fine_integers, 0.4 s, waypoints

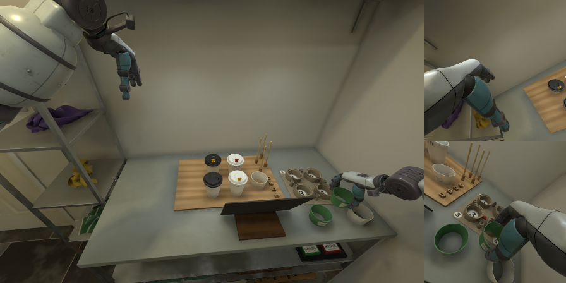R 531 -644 116, 1 -2 -100, 100 0 1, 72, tips 22 11 154, 34 105 155, 9 103 155. L 742 196 562, 0 0 -100, -100 0 0, 119, tips 22 14 152, 30 -130 154, 6 -130 154. Base. Camera 137 -11 748, 81 -10 -58, -12 -99 0
53059,-64415,11560,22104,22041,-57,7230,2181,1143,15371,3377,10486,15503,918,10339,15490,74241,19583,56163,-22203,22214,41,11900,2154,1362,15192,2991,-12959,15360,582,-13010,15448,0,0,0

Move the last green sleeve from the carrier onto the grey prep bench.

47095,-63457,8474,22322,22018,-110,7186,2076,1191,15371,3378,10584,15503,918,10241,15498,74273,19622,56200,-22226,22215,5,11900,2154,1362,15192,2991,-12958,15360,582,-13010,15448,2,12,3
